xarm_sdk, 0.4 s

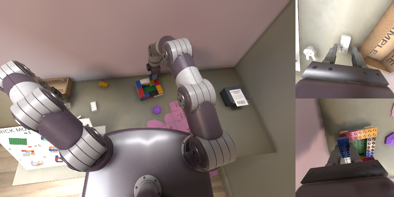R 559 -39 95, 0 0 -100, -96 -29 0, 30. L 371 543 58, 0 0 -100, 94 35 0, 46. Base. Head 0 63. Camera 7 3 844, 45 0 -89, 0 -100 0
right.set_servo_cartesian([559.0, -39.0, 94.9, 179.9, 0.1, -73.3])
right.set_gripper_position(273)
left.set_servo_cartesian([371.4, 543.4, 57.9, 179.9, 0.3, 110.5])
left.set_gripper_position(417)
base.move(0.0, 0.0, 0.0)
head.move(-0.1, 62.9)

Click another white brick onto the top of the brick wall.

right.set_servo_cartesian([558.0, -40.8, 95.1, 179.9, 0.1, -73.3])
right.set_gripper_position(2)
left.set_servo_cartesian([372.4, 541.4, 58.8, 179.8, 0.2, 110.5])
base.move(0.0, -0.1, 0.0)
